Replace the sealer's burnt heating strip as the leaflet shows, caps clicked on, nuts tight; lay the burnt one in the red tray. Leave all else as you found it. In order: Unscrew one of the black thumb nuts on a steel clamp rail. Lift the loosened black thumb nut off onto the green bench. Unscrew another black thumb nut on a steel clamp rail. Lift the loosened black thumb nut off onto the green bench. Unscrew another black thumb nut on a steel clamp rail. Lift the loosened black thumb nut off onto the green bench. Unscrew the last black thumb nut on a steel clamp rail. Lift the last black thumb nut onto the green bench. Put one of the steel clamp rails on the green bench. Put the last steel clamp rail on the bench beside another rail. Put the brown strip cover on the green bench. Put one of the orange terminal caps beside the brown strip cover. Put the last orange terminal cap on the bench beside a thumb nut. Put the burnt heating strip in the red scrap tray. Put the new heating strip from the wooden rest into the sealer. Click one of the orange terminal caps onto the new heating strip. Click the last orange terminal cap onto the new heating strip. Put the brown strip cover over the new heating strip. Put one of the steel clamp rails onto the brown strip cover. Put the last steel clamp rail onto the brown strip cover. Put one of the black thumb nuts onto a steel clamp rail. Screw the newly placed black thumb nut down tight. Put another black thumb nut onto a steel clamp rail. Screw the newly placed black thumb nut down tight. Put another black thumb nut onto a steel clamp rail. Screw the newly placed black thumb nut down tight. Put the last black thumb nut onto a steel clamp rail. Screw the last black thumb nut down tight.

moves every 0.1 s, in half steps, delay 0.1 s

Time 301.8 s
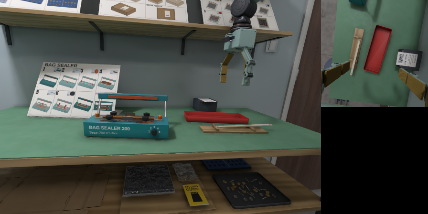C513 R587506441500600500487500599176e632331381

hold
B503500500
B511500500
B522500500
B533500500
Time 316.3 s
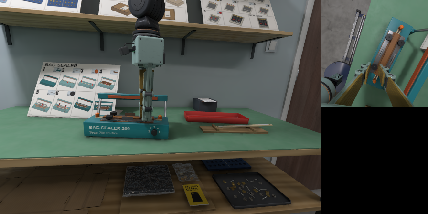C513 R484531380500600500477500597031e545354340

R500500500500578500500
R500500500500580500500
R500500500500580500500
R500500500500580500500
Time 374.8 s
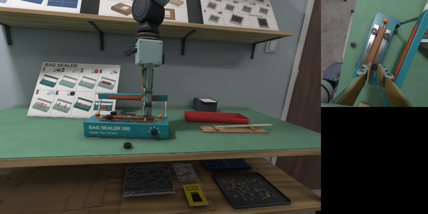C513 R483530393500600500469500595022e545356347

R500498500502420501500
R500496500502420501500
R500496500500420500500
R500494500500420500500
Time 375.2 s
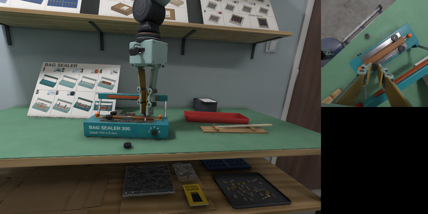C513 R483530393499600500421500561022e546356347

R500494500500422500500
R500492500500422500500
R500496500500438500500
R500500500500470500500
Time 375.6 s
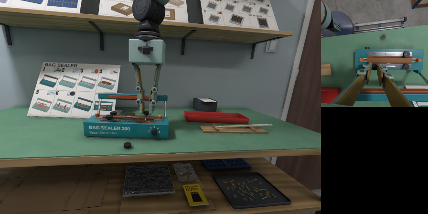C513 R483529393500600500400500507022e546356347

hold
hold
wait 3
R502500499
hold
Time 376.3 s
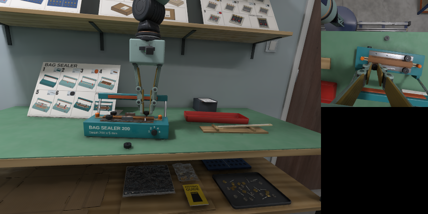C513 R483529393500600500400500500022e546356347

hold
hold
R500486500
R502470499500504500500
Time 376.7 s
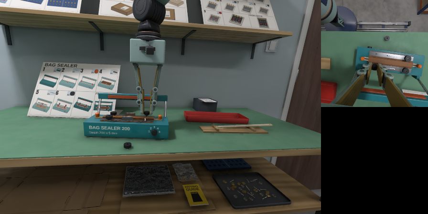C513 R484529393500600500400500500022e546356347

R514460494500530500500
R529462488500556500500
R543470484500570500500
R549480484499572498500
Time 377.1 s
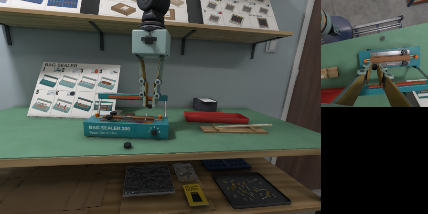C513 R488521391499600500404499528022e552351343

R552488487499572498500
R553492489499572498500
R557498492499572498500
R555504498499572498500
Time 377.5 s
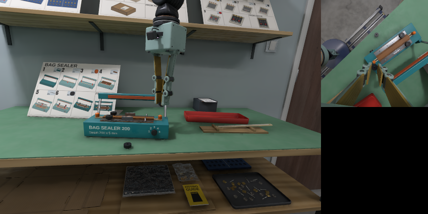C513 R499519389499600501433498574022e560346339

R554512502499572498500
R553518506499572498500
R551524511499572498500
R546530512499572498500
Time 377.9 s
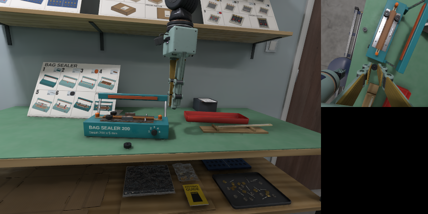C513 R511522389499600500482500598022e566345340

R540538514501572498500
R534542512501572498500
R526548512501572498500
R520552508501572498500
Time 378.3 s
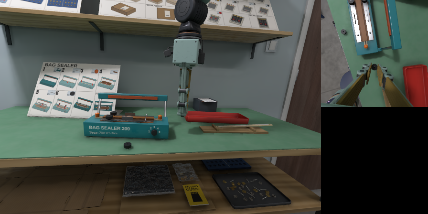C513 R519530392499600499536501593022e566347346

R513554506502570499500
R509552505502568499500
R506546502502550501500
R502538501500528500500
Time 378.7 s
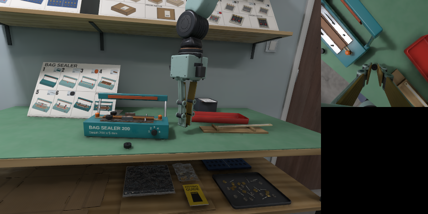C513 R522542394500600500578500563022e560352353

R500526500500512500500
R498518501
R500508500
R500504500502500501500
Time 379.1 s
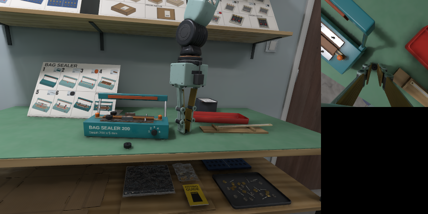C513 R522547394500600500583500556022e557356358

hold
hold
R500500500500500500500
hold
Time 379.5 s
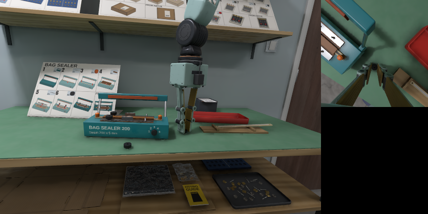C513 R522547394500600500583500556022e556355357

hold
hold
R500500500500500500510
hold
hold
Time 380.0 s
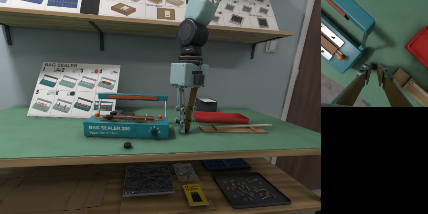C513 R522547394500600501583500556022e557355357

hold
hold
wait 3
R498500499498500499500
hold
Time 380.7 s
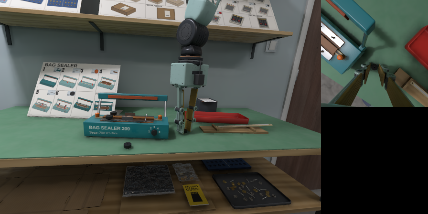C513 R522547393500600501583500556033e557355357

hold
hold
R502486501
R500468500500504500500
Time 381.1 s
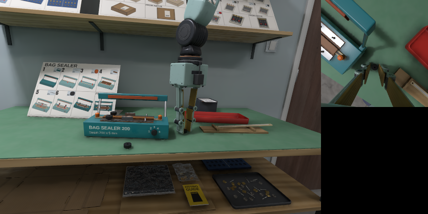C513 R522547393500600500583500556033e556355357

R494446498500520500500
R482432497500538500500
R461422490500554500500
R440420486500562500500
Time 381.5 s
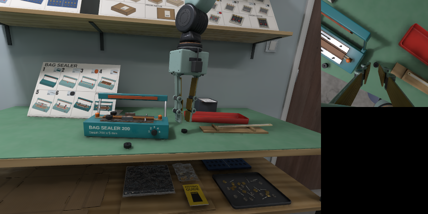C513 R519534393499600500592500539033e562350350

R417432483498566499500
R405448483498566499500
R395464487498566501500
R392474490498566501500
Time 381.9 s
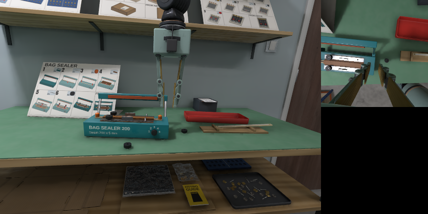C513 R501520389501600501600499490033e562346340

R389484495498566501500
R385492500499564504500
R388498505499564504500
R390504510499564504500
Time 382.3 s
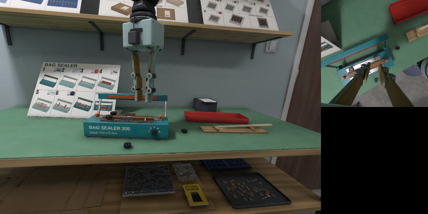C513 R478517389501600500583499444033e550351339

R397512515501560504500
R409516516501554504500
R426520515501544504500
R446526513501534504500
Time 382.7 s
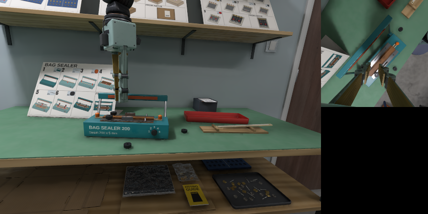C513 R457519392502600500552499414033e536360343

R469524507501522504500
R484522504501512504500
hold
hold
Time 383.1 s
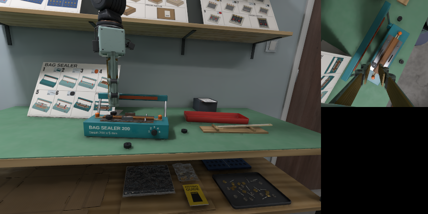C513 R451523393501600499538499408033e530366346

R500500500501500502500
hold
hold
R500512500
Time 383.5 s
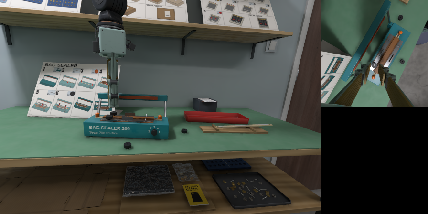C513 R451523393500600500538500408033e530365345

R499526502
R499532502
R500526500
R501518498
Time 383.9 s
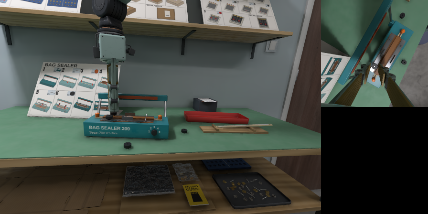C513 R451528393500600500538500408033e528367347

R500514500
R500508500
hold
hold
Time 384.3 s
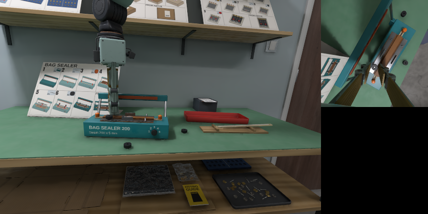C513 R451531393500600500538500408033e527368347

hold
R500500500500500500479
hold
hold
hold
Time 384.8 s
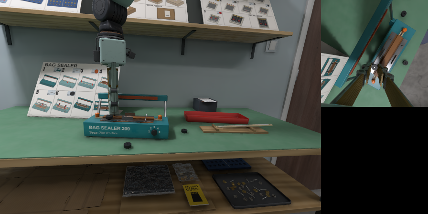C513 R451531393500600500538500408023e527368347

hold
hold
R500500500500482500500
R500500500500450500500
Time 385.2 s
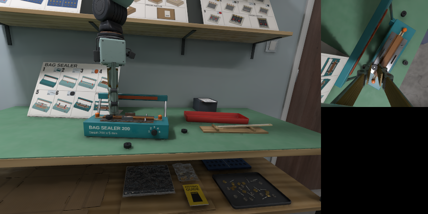C513 R451531393500600500540500408022e527368347

R500500500500428500500
R500500500500420500500
R500500500500420500500
R500500500500420500500
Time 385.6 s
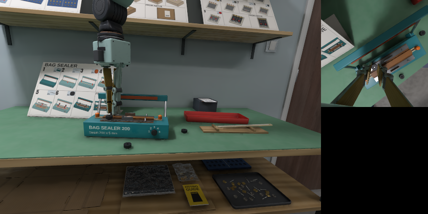C513 R451531393500600500581500442022e527368347

R500500500500422500500
R500500500500422500500
R500500500500420500500
R500500500500420500500
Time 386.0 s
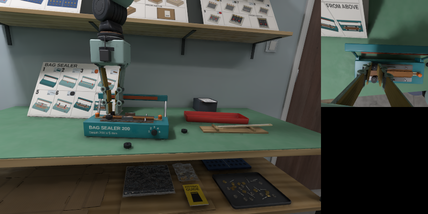C513 R451531393500600500600500498022e527368347

R500500500500420500500
R500500500500420500500
R500500500500422500500
R500500500500422500500
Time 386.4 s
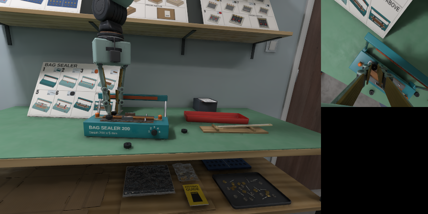C513 R451531393500600500583500555022e527368347

R500500500500420500500
R500500500500420500500
R502500501500420500500
R502500501500420500500
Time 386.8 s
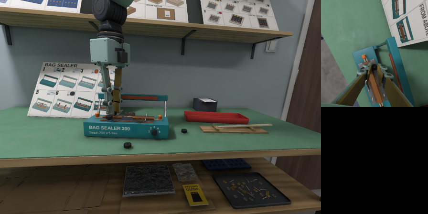C513 R451531393500600500537500593022e527368347

R502500501500422500500
R500500500500422500500
R502500501500420500500
R502500501500420500500
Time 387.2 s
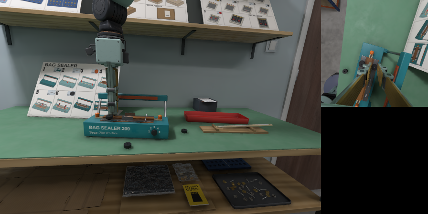C513 R451531393500600500478500598022e527368347

R502500501500420500500
R502500501500420500500
R502500501500422500500
R502500501500422500500
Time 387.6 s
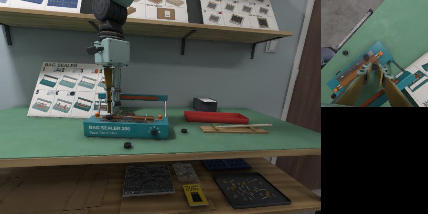C513 R451531393500600500427500568022e527368347

R502500501500420500500
R502500501502420501500
R500500500502420501500
R500500500500420500500
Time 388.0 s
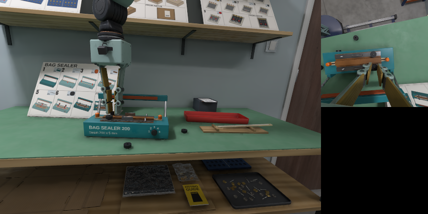C513 R451531393500600500401500514022e527368347

R499500502500422500500
R499500502500434500500
R500500500500464500500
hold
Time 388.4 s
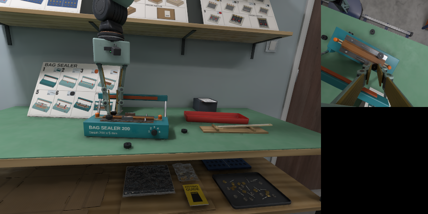C513 R451531393500600500407500463022e527368348

hold
R500500500500500500510
R500500500500500500509
hold
hold
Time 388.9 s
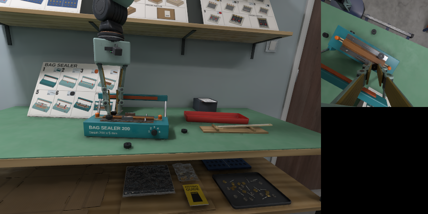C513 R451531393500600500408500462027e527368347

R500500500500502500500
R500500500500526500500
R500500500500558500500
R500500500500576500500
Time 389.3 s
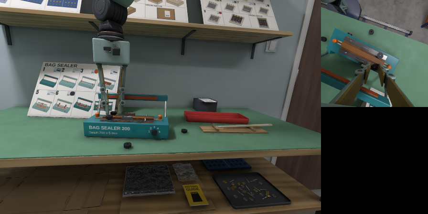C513 R451531393500600500403500475031e527368347

R500500500500580500500
R500500500500580500500
R500500500500580500500
R500500500500580500500
